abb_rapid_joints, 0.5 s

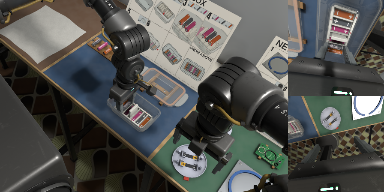R joints 115 35 -114 128 -71 11 -8, 429 -234 181, 0 0 -100, 15 -99 0, 110. L joints 93 8 -115 103 -65 -3 -76, 455 69 27, 0 0 -100, -99 -16 0, 49. Torso joints 782. Camera 90 -334 825, 44 39 -81, 74 -66 9
T_ROB_R: MoveAbsJ [115.4,34.8,-113.6,127.8,-70.9,11.3,-7.9], vmax, fine, tool0;
T_ROB_R: g_MoveTo 110.0;
T_ROB_L: MoveAbsJ [92.8,7.6,-115.0,103.3,-65.1,-2.8,-76.2], vmax, fine, tool0;
T_ROB_L: g_MoveTo 49.1;
Set_torso [782.4];

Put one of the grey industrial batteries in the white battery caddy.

T_ROB_R: MoveAbsJ [116.3,34.9,-113.2,127.8,-71.2,12.3,-7.9], vmax, fine, tool0;
T_ROB_L: MoveAbsJ [95.3,7.4,-115.8,104.6,-64.2,-1.0,-74.8], vmax, fine, tool0;
T_ROB_L: g_MoveTo 64.1;
Set_torso [775.6];
